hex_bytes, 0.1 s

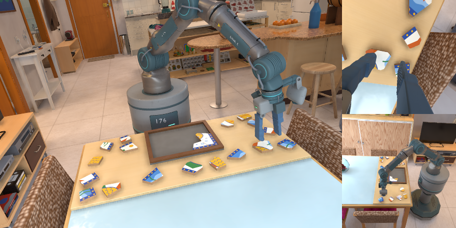R 321 483 773, 18 98 5, 96 -18 22, 55. Base. Camera 1295, -5 43 90, 99 11 0

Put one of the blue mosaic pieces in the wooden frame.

79189D83E80383D6FC64E800800800
